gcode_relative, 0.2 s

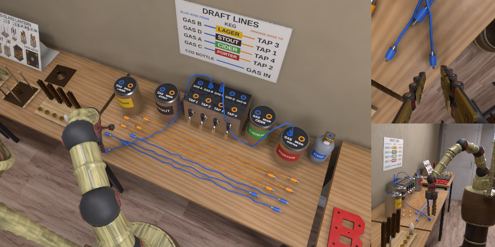R 452 485 853, -9 12 -99, -77 -64 -1, 32. Base. Camera -8 -294 2242, 46 26 -85, 41 -91 -6

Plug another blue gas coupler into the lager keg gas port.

G91 G1 X-1.5 Y0.6 Z-2.6 A0.0 B0.4 C-0.1 S32.0
